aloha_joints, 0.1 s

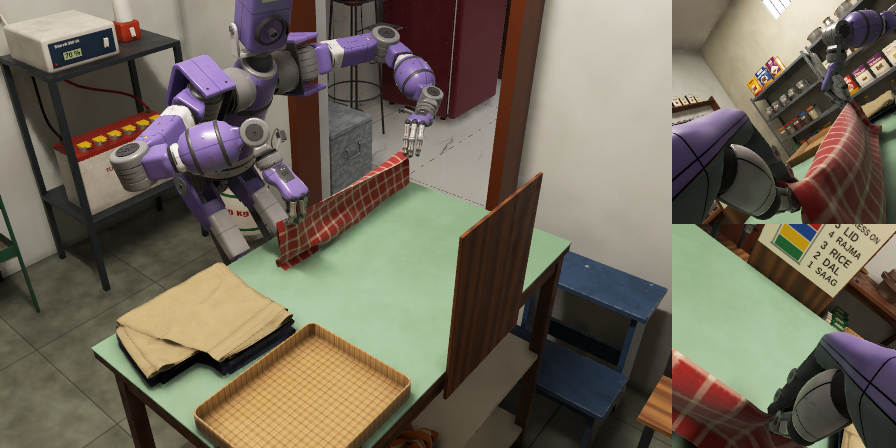R joints 93 73 -52 129 62 -81 52, 477 -263 942, -3 0 -100, 100 -1 -3, 0, tips 16 39 125, 22 51 126, 8 50 126, -13 47 121. L joints 132 80 -121 107 2 40 72, 479 200 939, 26 -62 -74, -28 69 -67, 0, tips 16 -38 126, 22 -53 126, 5 -52 128, -13 -47 121. Torso joints 351. Base. Camera 1422 -1183 1766, -56 63 -54, 76 65 -2
[2.311, 1.395, -2.105, 1.863, 0.040, 0.699, 1.257, 0.00, 0.016, -0.038, 0.126, 0.022, -0.053, 0.126, 0.005, -0.052, 0.128, -0.013, -0.047, 0.121, 1.619, 1.276, -0.903, 2.251, 1.084, -1.420, 0.913, 0.00, 0.016, 0.039, 0.125, 0.022, 0.051, 0.126, 0.008, 0.050, 0.126, -0.013, 0.047, 0.121, 0.351, 0.000, 0.000, 0.000]

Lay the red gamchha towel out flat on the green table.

[2.255, 1.345, -2.091, 1.803, 0.099, 0.705, 1.188, 0.00, 0.020, -0.077, 0.106, 0.019, -0.029, 0.115, 0.005, -0.036, 0.119, -0.013, -0.046, 0.121, 1.593, 1.241, -0.922, 2.202, 1.036, -1.390, 0.898, 0.00, 0.020, 0.075, 0.106, 0.019, 0.030, 0.115, 0.005, 0.038, 0.119, -0.013, 0.047, 0.121, 0.351, 0.000, 0.000, 0.000]
